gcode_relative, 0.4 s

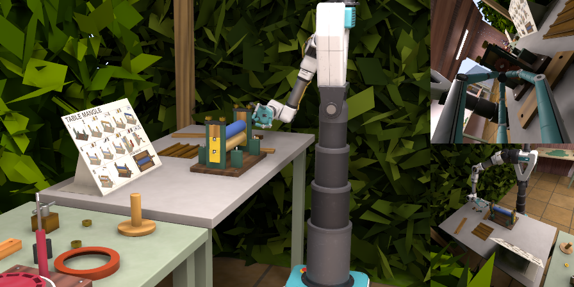R 376 -321 125, 9 100 -2, -1 -2 -100, 19, tips 0 -15 198, 14 8 199, -15 8 198. Base. Camera -250 2086 634, 31 -92 -24, -95 -31 -1

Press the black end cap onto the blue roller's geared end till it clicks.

G91 G1 X12.2 Y26.5 Z6.4 A0.6 B-0.1 C0.8 S4.2
